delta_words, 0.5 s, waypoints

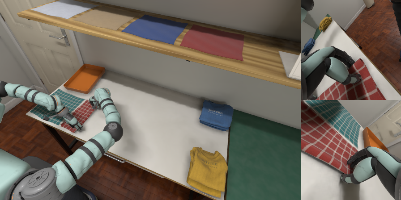R -338 828 681, -2 100 2, -81 -3 59, 30, tips 13 18 105, 18 60 105, 4 60 105. L -415 829 505, 0 100 0, -92 0 38, 30, tips 13 -18 104, 18 -60 105, 3 -61 105. Base. Camera 1641, 4 74 67, 100 -5 0

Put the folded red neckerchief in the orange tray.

R left 4 down 1 away 4 close 18t500509500i500490500m500490500 L left 6 down 1 away 3 tipaway 0 close 15t500494500i500509500m500510500 B500500500
